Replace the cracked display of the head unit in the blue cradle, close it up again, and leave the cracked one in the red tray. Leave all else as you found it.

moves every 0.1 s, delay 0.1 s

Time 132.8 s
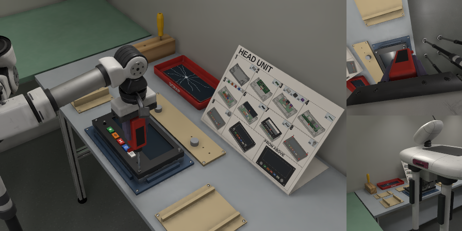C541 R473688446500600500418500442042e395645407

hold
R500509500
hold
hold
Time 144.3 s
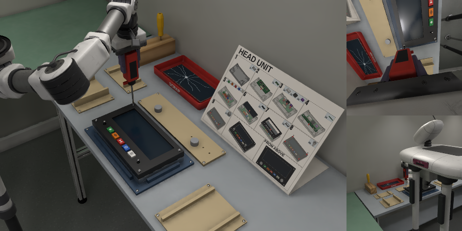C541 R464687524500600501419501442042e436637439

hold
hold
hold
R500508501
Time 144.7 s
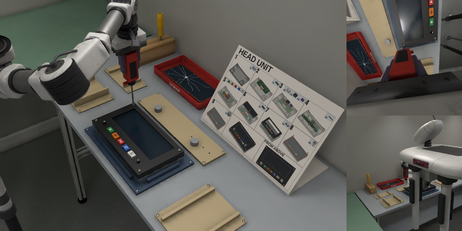C541 R463687524501600501418501442042e436637439

hold
R500508500
R500509500
hold
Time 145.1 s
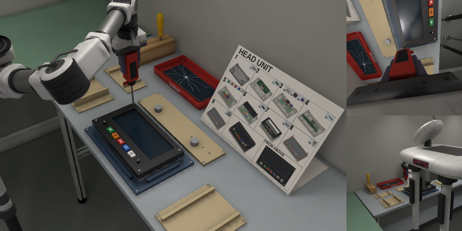C541 R464687524500600501419501442042e436637439

hold
hold
hold
hold
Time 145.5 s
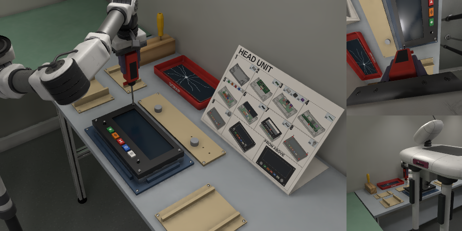C541 R463687524500600500419501442042e436637439

hold
R500508500
R500509500
hold
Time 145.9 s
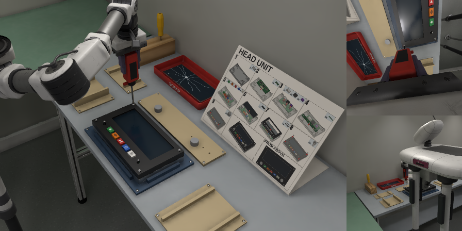C541 R464688524500600501419501442042e436637439

hold
hold
hold
R500509501
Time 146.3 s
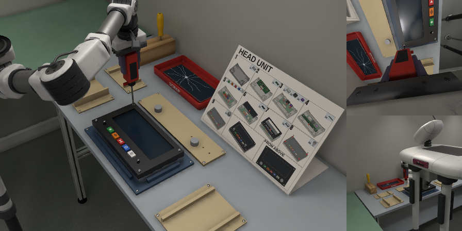C541 R464688524500600501419501442042e436637439

hold
hold
hold
R500509500
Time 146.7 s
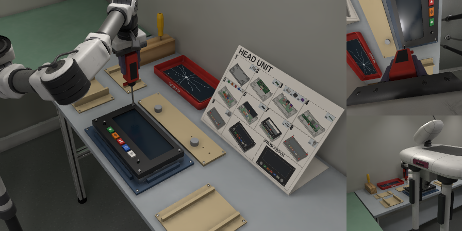C541 R464688524500600500419500442042e436637439

hold
hold
hold
hold
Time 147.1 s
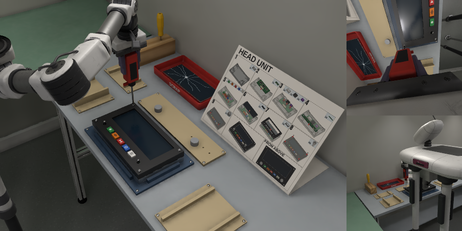C541 R463688524501600500419501441042e436637439

hold
hold
hold
R500509500
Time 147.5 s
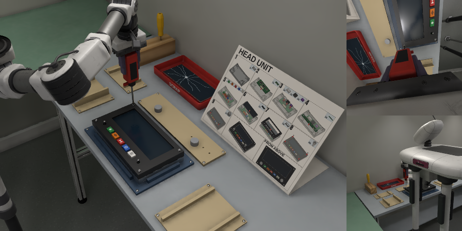C541 R463688524501600500420501440042e436637439

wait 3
R500505500
R500501500
R500500500500498501500
R500499500500494501500
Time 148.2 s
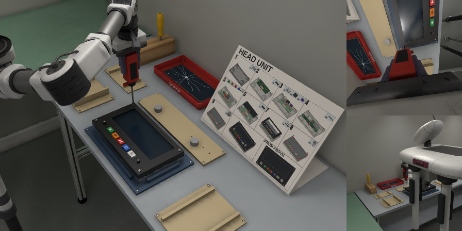C541 R464688524500600500420500440042e436638439

R500499500500492501500
R500498500500493501500
hold
hold
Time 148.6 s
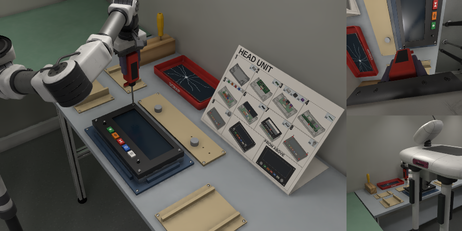C541 R464688524500600500426500433042e437639439

R499499500
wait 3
R499494500
R499488501501499501500
R500483506501495501500
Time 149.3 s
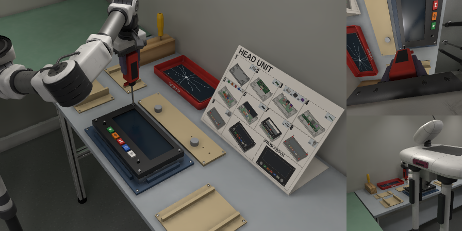C541 R464687524500600500426500433042e436638439

R501483513500491500500
R501487521499487499500
R501492528500485499500
R502496535500483500500
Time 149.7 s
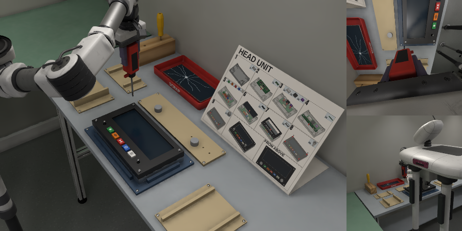C541 R464681529499600500434500425042e439637444

R503498541500481500500
R502499545500481500500
R502499546501481500500
R502499546501481500500
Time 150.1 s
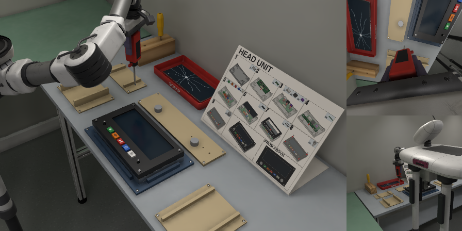C541 R465680545499600500456499410042e447637459

R502499546501481499500
R502499546500481499500
R503499546500481500500
R502499546500481500500
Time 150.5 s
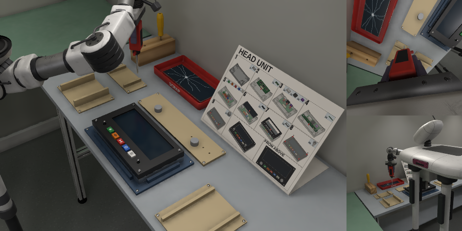C541 R466680565499600500482500402042e453639477

R502499546501482500500
R502498546501482499500
R503499546501481499500
R503499546501481499500
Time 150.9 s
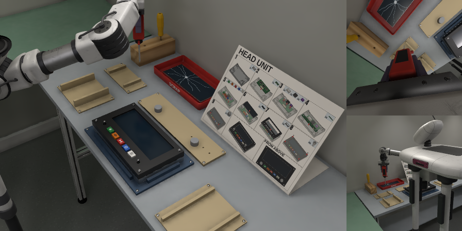C541 R467680584498600500508500400042e454641497

R503499546500481500500
R502499546500481500500
R502499546501481499500
R503499544501482499500
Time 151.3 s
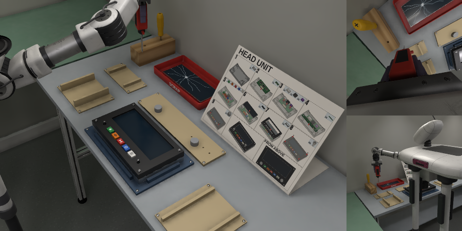C541 R469680603498600499535500406042e450643518

R503499540501484499500
R502500530501488499500
R502502520500492499500
R501501509500496500500
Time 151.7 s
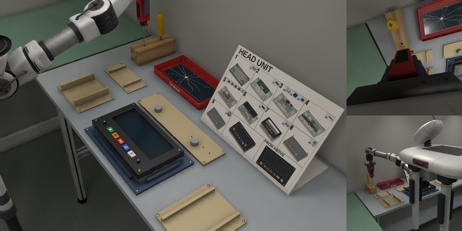C541 R470681619499600499556500417042e441644537

R500500503
hold
hold
R500503500
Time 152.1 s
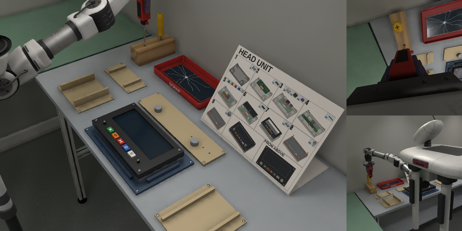C541 R470681622499600499559500419042e439645540

R500509500
R500518499
R500524499
R500528500
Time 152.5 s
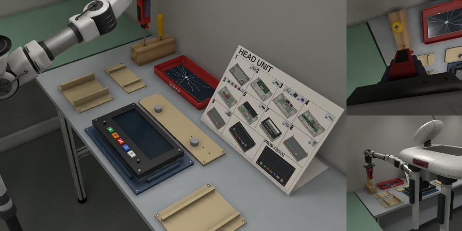C541 R470687622499600499559500419042e440647539

R500529500
R500526500
R500521500
R500511500
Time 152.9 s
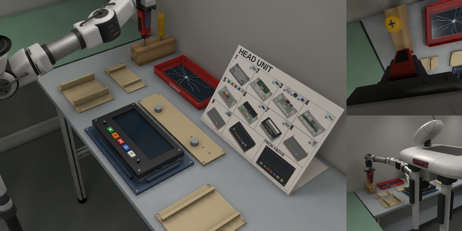C541 R470700622499600499559500419042e444653537

R500504500
hold
hold
R500499500500499499524
hold
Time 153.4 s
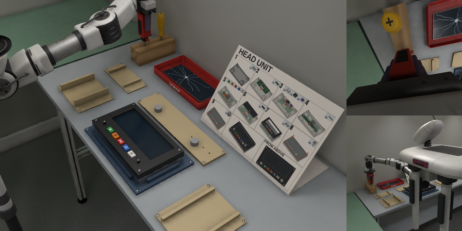C541 R470701621499600499559500419042e444654537

hold
hold
hold
hold
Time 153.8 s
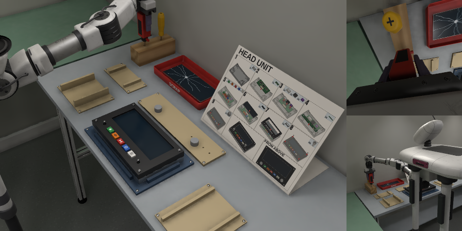C541 R470700621499600499559500419065e444654536

hold
hold
R500487500
R500473500
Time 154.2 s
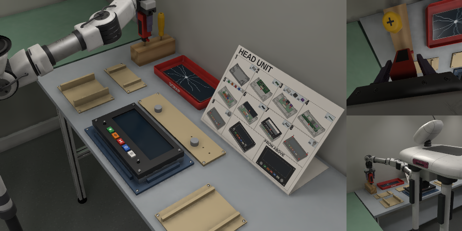C541 R470699621499600499559500419066e444653537

R499461500
R500458499500501500500
R501462495500502500500
R502470489500504500500
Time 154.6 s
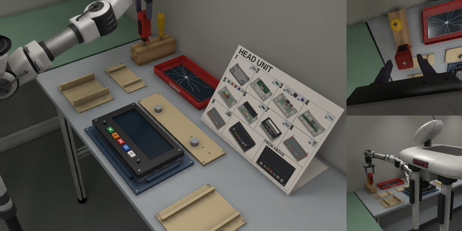C541 R470685621499600500558500419066e441647539

R504482479500508500500
R505492471500513500480
R507502463500516500500
R508509459500518500500
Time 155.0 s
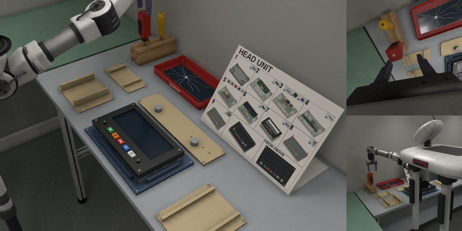C541 R471678612500600500547500412064e444643531

R507514461500518501500
R506515466500519501500
R506517467500519501500
R507518466500519500500
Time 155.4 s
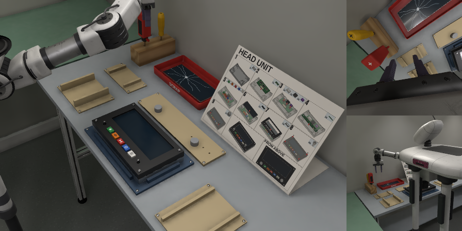C541 R474684596500600500522500402046e452644513

R507520464499518500500
R507520463499518500500
R507521463500519501500
R507520463500519501500
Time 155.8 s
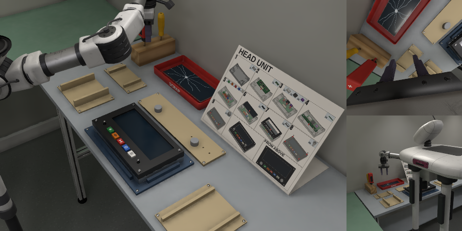C541 R477693580500600500492500400046e456647493

R507520463500519500500
R507520463500519500500e499502464
R507521463500519500500
R507520463500518500500
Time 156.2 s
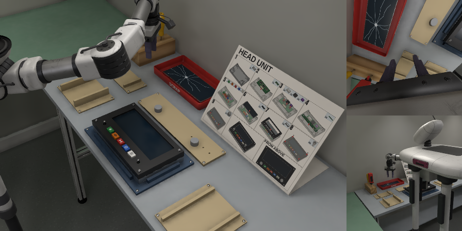C541 R479700566500600500468500405046e456648481

R507520464500518500500
R507520463500519500500
R507521463500519501500
R507521463500519501500
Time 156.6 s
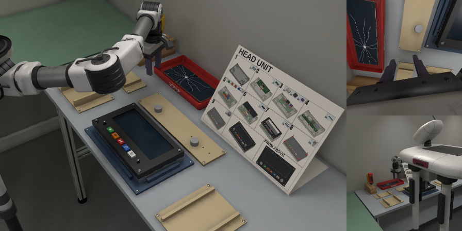C541 R482709551501600500444501417046e454651467

R506521466499519500500
R506521469499518500500
R505523473500516500500
R504526476500512500500
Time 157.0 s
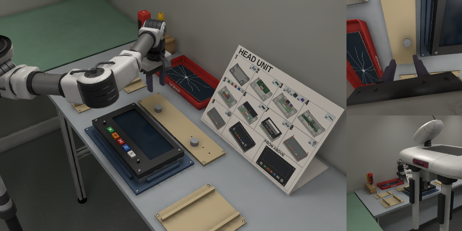C541 R484718537500600500424500435046e451653455

R503527483500507500500
R502525491
R501516496
hold
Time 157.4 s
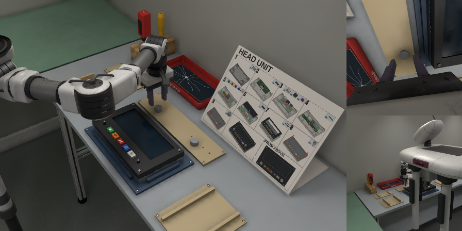C541 R485728531500600500419500442046e449658449

hold
hold
R501513500
R501524499500500500460
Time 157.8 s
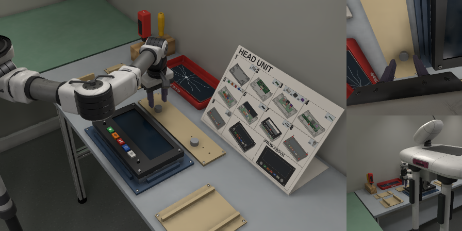C541 R485729531500600500419500442046e449659449

R500521499500500500460
R500508500500500500460
R500500500500500500461
hold
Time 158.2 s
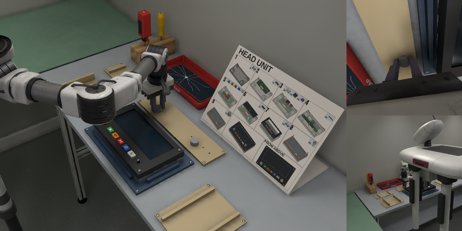C541 R485736530500600500419500442028e449662449

R500500500
hold
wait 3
R500484500
R499468499
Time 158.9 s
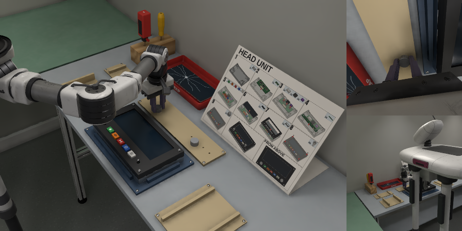C541 R485736530500600500419500442027e449662449

R494456495
R486455489
R475464480
R465478472
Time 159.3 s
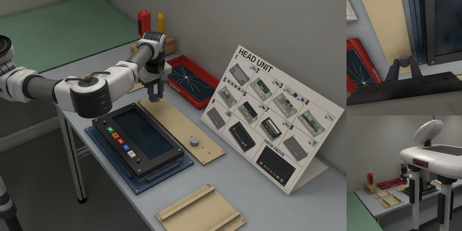C541 R482718527501600500419501442027e444652443

R458490468
R456497466
R455501465
R455501465
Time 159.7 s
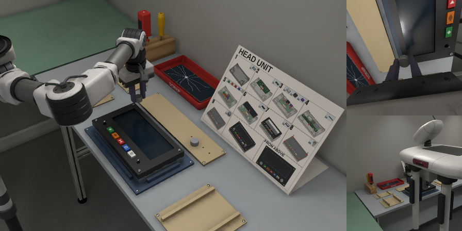C541 R467714516501600500419501442027e435649432

R456501467
R459502469
R467504474
R476506481
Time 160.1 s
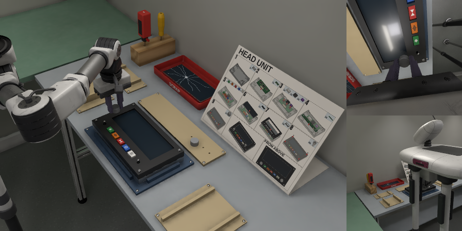C541 R449714503501600500419501442027e419649418

R487504490
R495502497
hold
hold
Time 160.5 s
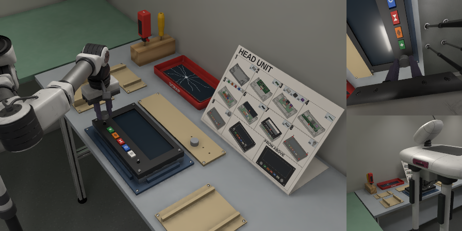C541 R442715498500600500419500442027e412650413

R498510502
R496520504
R497521504
R499516502
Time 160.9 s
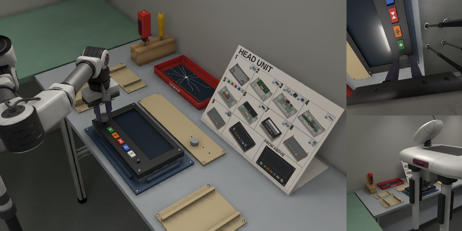C541 R441721499500600500419500442027e414652414

R500513500
R500511500
R500509500
R500508500
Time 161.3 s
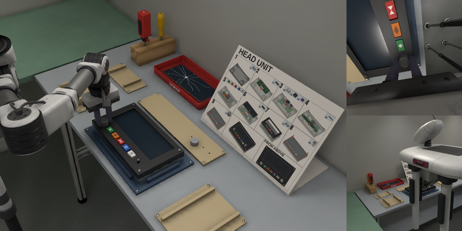C541 R441724499501600500419501442028e415653414

hold
hold
R500504500
R500502500
R500500500
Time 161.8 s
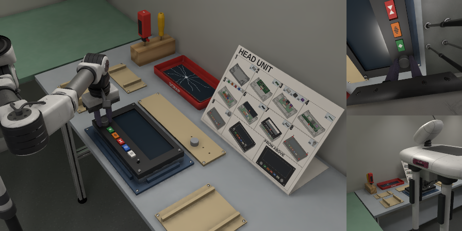C541 R441724499500600500419500442027e415653414

R500498500
hold
hold
hold
R500500500
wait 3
R500500500500500500519
hold
hold
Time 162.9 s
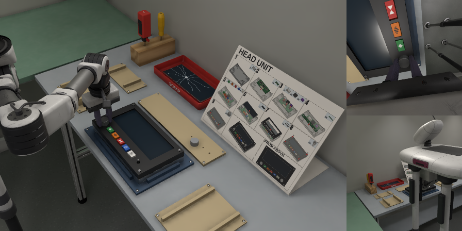C541 R441724499500600500419500442027e415653414

hold
hold
hold
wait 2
R500492500
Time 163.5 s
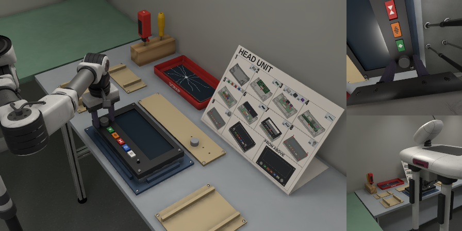C541 R441724499500600500419500442046e415653414

R501484500
R508481498
R518484497
R531489495
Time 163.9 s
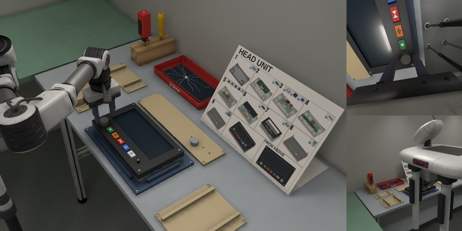C541 R443718499500600500419500442046e414651414

R542494494
R549498493
R552500493
R553500492
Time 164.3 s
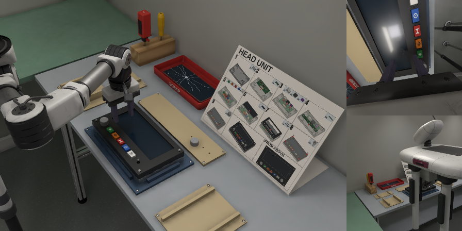C541 R461716496499600500419500442046e418651416

R553500492499500499500
R552500492
R552500493
R553500493500500499500
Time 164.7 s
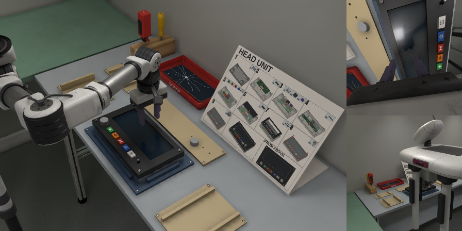C541 R485716492499600500419499442046e428653423

R553500493
R553502492
R551505492
R544515494
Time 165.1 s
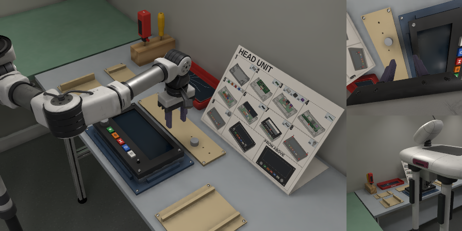C541 R504716489499600500419499442046e435655429

R535524495
R522529497
R511526498
R503516500
